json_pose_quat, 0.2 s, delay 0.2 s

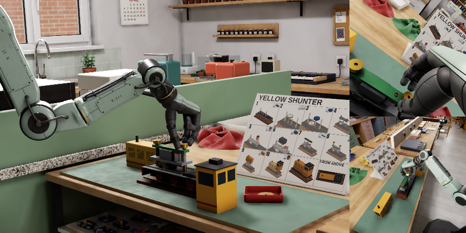R 563 -292 162, 5 -1 -100, 99 -16 5, 27, tips 15 29 149, 31 75 149, 8 75 150, -14 52 68. Camera -828 -1331 532, 78 60 -17, 60 -80 -4
{"arm": {"position": [0.563, -0.292, 0.162], "rotation": [0.019, 0.761, 0.648, 0.016], "gripper": 0.027, "thumb": [0.015, 0.029, 0.149], "index": [0.031, 0.075, 0.149], "middle": [0.008, 0.075, 0.150], "ring": [-0.014, 0.052, 0.068]}}

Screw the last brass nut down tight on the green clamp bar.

{"arm": {"position": [0.544, -0.290, 0.162], "rotation": [0.020, 0.762, 0.648, 0.016], "gripper": 0.030, "thumb": [0.020, 0.031, 0.149], "index": [0.031, 0.080, 0.149], "middle": [0.008, 0.081, 0.150], "ring": [-0.013, 0.050, 0.077]}}
